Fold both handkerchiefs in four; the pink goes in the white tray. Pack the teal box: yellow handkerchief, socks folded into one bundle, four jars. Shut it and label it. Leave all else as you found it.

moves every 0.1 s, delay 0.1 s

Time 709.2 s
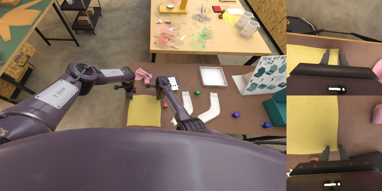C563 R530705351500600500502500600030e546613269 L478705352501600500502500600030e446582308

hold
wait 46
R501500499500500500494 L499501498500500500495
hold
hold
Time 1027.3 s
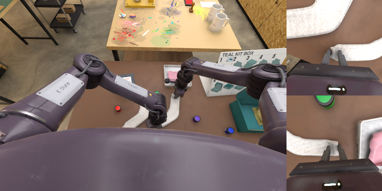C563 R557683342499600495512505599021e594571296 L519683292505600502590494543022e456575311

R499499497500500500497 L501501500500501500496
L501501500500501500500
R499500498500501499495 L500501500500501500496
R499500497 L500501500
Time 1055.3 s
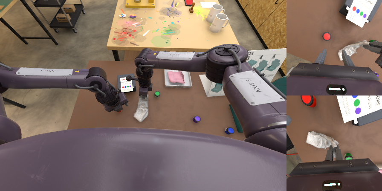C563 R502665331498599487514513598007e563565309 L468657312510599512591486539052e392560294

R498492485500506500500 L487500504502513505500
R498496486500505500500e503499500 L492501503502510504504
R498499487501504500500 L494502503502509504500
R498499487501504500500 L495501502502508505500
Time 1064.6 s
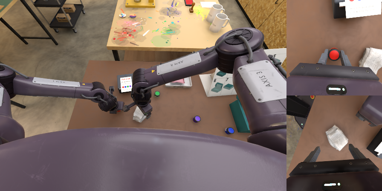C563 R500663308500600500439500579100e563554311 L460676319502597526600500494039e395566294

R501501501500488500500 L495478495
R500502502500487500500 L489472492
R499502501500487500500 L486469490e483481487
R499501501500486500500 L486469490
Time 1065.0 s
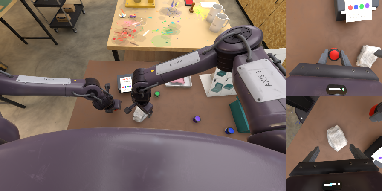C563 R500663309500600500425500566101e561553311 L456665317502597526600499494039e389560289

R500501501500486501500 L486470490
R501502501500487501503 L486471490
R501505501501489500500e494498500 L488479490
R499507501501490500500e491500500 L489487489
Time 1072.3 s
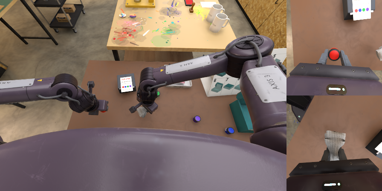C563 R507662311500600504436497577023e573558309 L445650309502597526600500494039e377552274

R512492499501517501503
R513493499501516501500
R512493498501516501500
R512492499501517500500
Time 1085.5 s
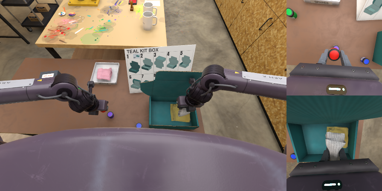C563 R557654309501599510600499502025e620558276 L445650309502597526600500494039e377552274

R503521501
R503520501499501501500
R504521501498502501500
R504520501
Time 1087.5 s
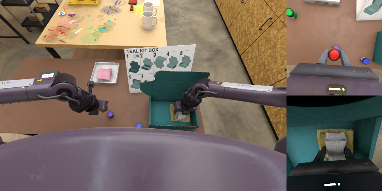C563 R560680311500600503600500496055e614568280 L445650309502597526600500494039e377552274

hold
R500499499500501500510
hold
R500498499500501500510
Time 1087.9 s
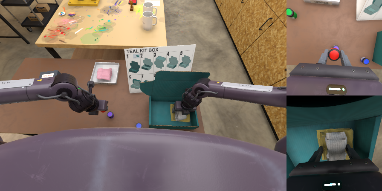C563 R560679311500600503600500494076e614568280 L445650309502597526600500494039e377552274

hold
R500499499500501500500
hold
hold
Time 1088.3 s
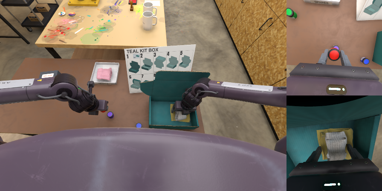C563 R560679311500600503600500493086e614568280 L445650309502597526600500494039e377552274

R500494499
R500488499501499500503
R501486500501498500503
R501486499501498500500
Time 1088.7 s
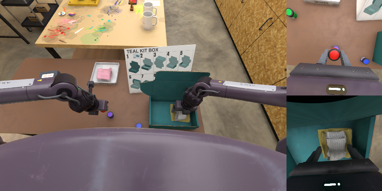C563 R560675311500600503600500495086e616566279 L445650309502597526600500494039e377552274

R500481497501498500500
R500476496502499500497
R500473496502499499500
R500473495502498499491e505487497
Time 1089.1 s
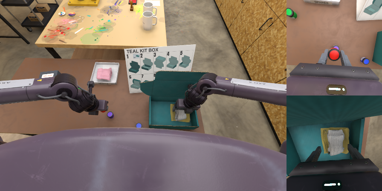C563 R560666310500600506600500497089e619562276 L445650309502597526600500494039e377552274

R500473495502498500500e505486496
R500476495502499500500
R500485497
hold
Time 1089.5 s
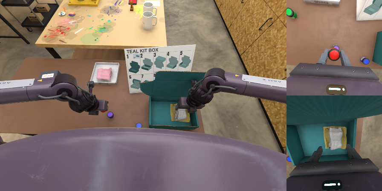C563 R560656309500600509600500499080e621558274 L445650309502597526600500494039e377552274

hold
hold
hold
hold
R499499499
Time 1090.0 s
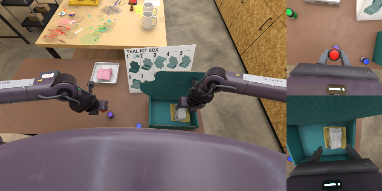C563 R560656309500600508600500499080e621558274 L445650309502597526600500494039e377552274

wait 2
R500500499
hold
R497500498500499500496
R482499495501497500500
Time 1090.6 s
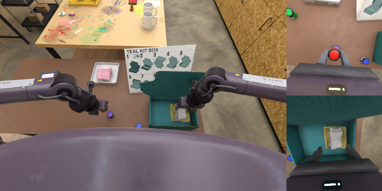C563 R559656309500600508600500499080e621558275 L445650309502597526600500494039e377552274

R466498492501495499493
R458498491501494499500
R457498491500494499500e469508534
R457498490500494500497e466507532
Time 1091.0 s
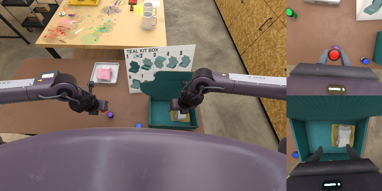C563 R544656306501600510600499506073e610562287 L445650309502597526600500494039e377552274

R458498490501494500493
R458498489501494500500e460502530
R459498489501494499497e455495531
R461500488500493499500e454497525
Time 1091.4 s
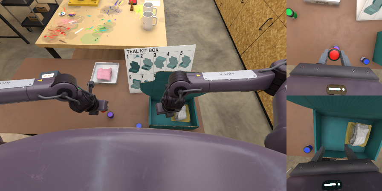C563 R526655302500599511599498516063e592563301 L445650309502597526600500494039e377552274

R463503486500492499500e456496521
R466504484500492499500e458499516
R466503484500493500495e460507509
R466504483500493500500e464515504
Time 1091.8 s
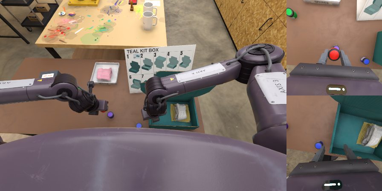C563 R510656296501599511596496527058e573564308 L445650309502597526600500494039e377552274

R467505485500493500500e465516501
R477511489500494500500e472509500
R487516493500496500500e480501501
R492519495500498500500e485503500
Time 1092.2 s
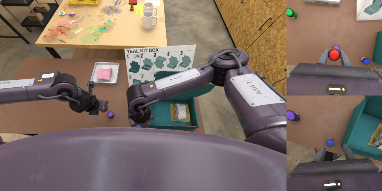C563 R497661291501599511593496536058e561568308 L446650309502597526600500494039e378552274

R493517496500498500497
R496510497500499500497
R500503498
hold
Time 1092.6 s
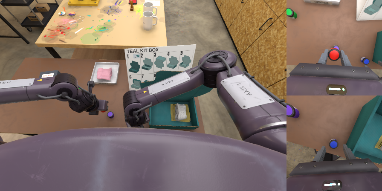C563 R495666290501599510593495538058e558570308 L446650309502597526600500494039e378552274

hold
hold
hold
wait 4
R502507499500499500500
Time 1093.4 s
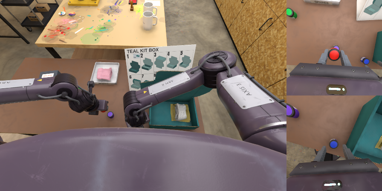C563 R495666290501599510593495537055e558570308 L446650309502597526600500494039e378552274

R502515499
R503519499500499500500
R502518499500499500497
R501516499
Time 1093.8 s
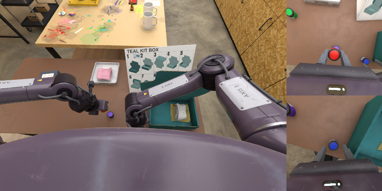C563 R495673290501599510592495539055e558574306 L446650309502597526600500494039e378552274

R501514499e502511495
R501513499e506516493
R501512499e507517492
R501508499e504512494
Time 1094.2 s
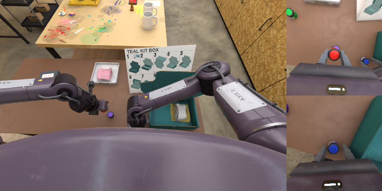C563 R495680290501599510592495539052e559580304 L446650309502597526600500494039e378552274

hold
hold
R501499499501500500460
R501499499500500500460
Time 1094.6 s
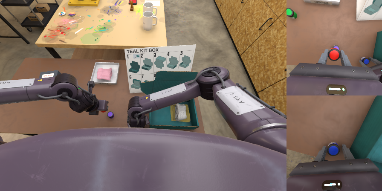C563 R495681290501599510592495539046e560581303 L446650309502597526600500494039e377552274

R501500499500499501460
hold
R501500499500500500500
hold
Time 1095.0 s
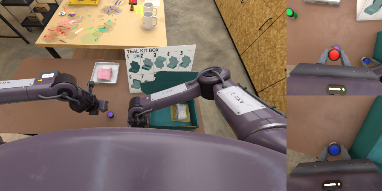C563 R495681290500599511592496540038e560581303 L446650309502597526600500494039e377552274

hold
R501492499
R501485499
R501482500
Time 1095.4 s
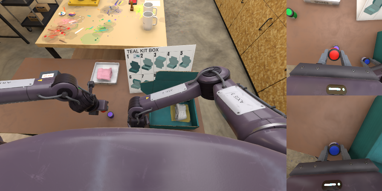C563 R495679290500599510592496540038e561580303 L446650309502597526600500494039e378552274

R501481499
R501476500
R502470501e500483507
R503467502e500475510
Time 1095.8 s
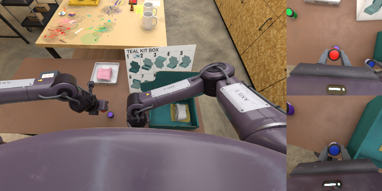C563 R496669290500599510592496539038e561575306 L446650309502597526600500494039e377552274

R505469502500501500500e502478508
R514479506500504500500
R524490510500507500500
R528495511500508501500
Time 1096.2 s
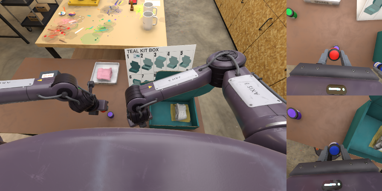C563 R500658293501599511593496536038e568568308 L446650309502597526600500494039e378552274

R529495511500508501500
R529495512500508501500
R529496512500508501500
R531500513500508501500
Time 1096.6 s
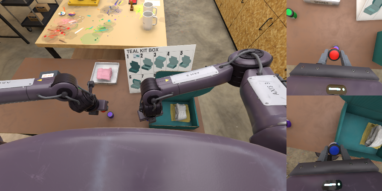C563 R512656298500599510597497524038e582565305 L445650309502597526600500494039e377552274

R533504515501508501500e533493487
R534506516501508501500e532494485
R534506516500509501500e531494484
R534506516500509501500
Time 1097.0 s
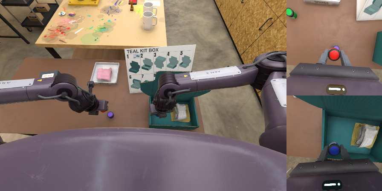C563 R526658305500599511599498511038e597563298 L445650309502597526600500494039e377552274

R532507516500508501500
R524514511500506500500
R515521507500504500500
R510524506501503500500
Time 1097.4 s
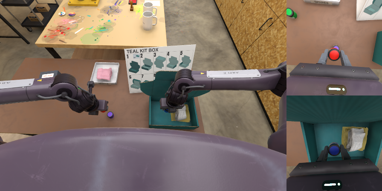C563 R538663311501599510600499501038e604564293 L445650309502597526600500494039e377552274

R509524506501503500500
R505520503
R502516500500501501500e496505501
R500515499
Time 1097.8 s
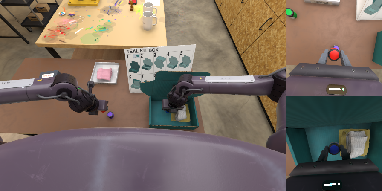C563 R541673313501599511600499497038e604568291 L445650309502597526600500494039e377552274

R500513499
R500510498
R500506499
R501504499
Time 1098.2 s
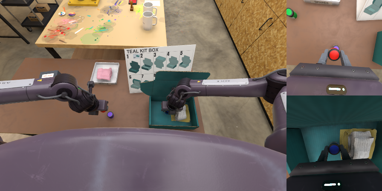C563 R541679313501599510600500497038e603570291 L445650309502597526600500494039e377552274

R501504499
hold
hold
R501502499
